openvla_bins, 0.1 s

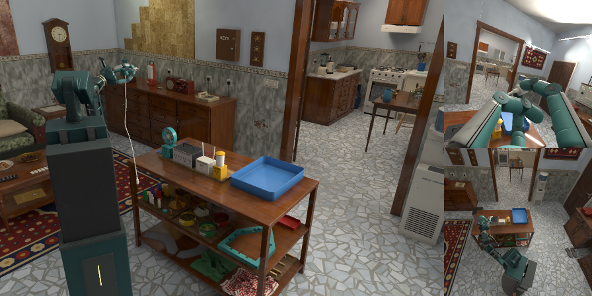R -457 -401 1635, 85 -39 35, 52 56 -65, 20, tips 0 30 107, 11 6 149, -11 6 150. Base. Camera 1040, 3 -92 -39

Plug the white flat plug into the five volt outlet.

128 128 128 128 128 128 39 128 128 128 128 128 128 128 128 128 134 128 124
